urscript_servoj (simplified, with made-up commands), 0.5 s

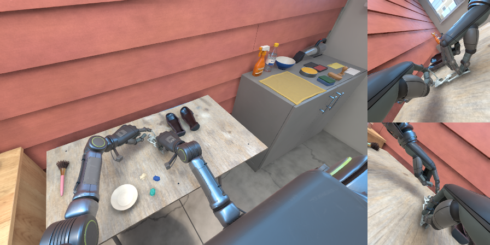R joints 6 1 104 12 -49 -14, 650 -211 24, 40 5 -91, 89 21 40, 0, tips 18 50 147, 28 61 149, 7 60 148, -12 49 72, -25 48 65. L joints 40 -10 52 51 -52 -68, 739 -127 40, 21 -39 -90, -38 81 -44, 0, tips 39 -93 113, 34 -131 145, 7 -48 76, -12 -45 69, -26 -45 65. Torso joints 765. Camera 122 -41 738, 62 -35 -70, -49 -87 0
right: servoj([0.1032, 0.0206, 1.8067, 0.2025, -0.8571, -0.2424])
right: rq_move(255)
right: set_thumb([0.018, 0.050, 0.147])
right: set_index([0.028, 0.061, 0.149])
right: set_middle([0.007, 0.060, 0.148])
right: set_ring([-0.012, 0.049, 0.072])
right: set_little([-0.025, 0.048, 0.065])
left: servoj([0.7055, -0.1771, 0.9095, 0.8843, -0.9098, -1.1823])
left: rq_move(255)
left: set_thumb([0.039, -0.093, 0.113])
left: set_index([0.034, -0.131, 0.145])
left: set_middle([0.007, -0.048, 0.076])
left: set_ring([-0.012, -0.045, 0.069])
left: set_little([-0.026, -0.045, 0.065])
set_torso([0.765])

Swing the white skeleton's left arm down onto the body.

right: servoj([0.1030, 0.0212, 1.7735, 0.1980, -0.8498, -0.2437])
right: set_thumb([0.018, 0.055, 0.146])
right: set_index([0.028, 0.061, 0.148])
right: set_middle([0.007, 0.059, 0.148])
left: servoj([0.7088, -0.1765, 0.8574, 0.9658, -1.0288, -1.3332])
left: set_thumb([0.040, -0.092, 0.113])
left: set_middle([0.006, -0.048, 0.076])
left: set_little([-0.026, -0.044, 0.065])
set_torso([0.764])
